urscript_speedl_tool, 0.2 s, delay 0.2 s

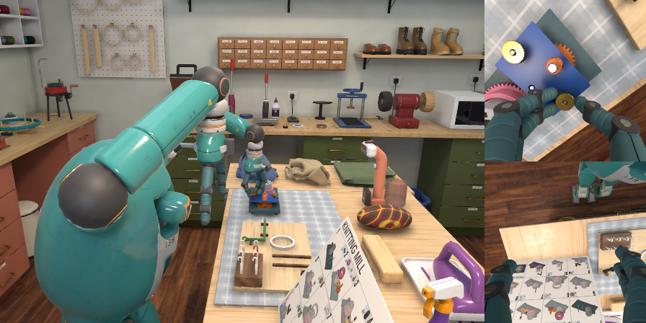R -59 322 741, 0 100 0, 10 0 100, 126, tips 0 -75 146, 12 74 147, -12 74 147. L 50 581 1429, 0 100 0, -74 0 -67, 21, tips 0 21 146, 12 -18 146, -12 -17 146. Base. Camera 1540, 0 30 95, 100 -1 0

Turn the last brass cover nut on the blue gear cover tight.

speedl(in_tool([0.000, 0.000, 0.000, 0.00, 0.00, 0.00]), a=5) # right
rq_move(0) # right
set_thumb([0.000, 0.000, 0.000]) # right
set_index([0.000, 0.000, 0.000]) # right
set_middle([0.000, 0.000, 0.000]) # right
speedl(in_tool([0.004, -0.002, -0.013, 0.00, 0.00, -2.09]), a=5) # left
rq_move(203) # left
set_thumb([0.000, 0.000, 0.000]) # left
set_index([0.000, 0.000, 0.000]) # left
set_middle([0.000, -0.007, 0.000]) # left
set_base([0.000, 0.000, 0.00])
